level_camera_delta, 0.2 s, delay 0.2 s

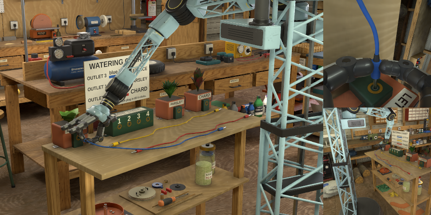R -337 691 1953, -49 72 -49, -53 -69 -49, 6, tips 0 -17 157, 30 103 174, 0 12 159, -30 103 173. Base. Camera 735, 0 27 96, 100 0 0

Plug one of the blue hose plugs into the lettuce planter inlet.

R497500502500500500494t500519488i500505496m500471479r500505496 B500500500
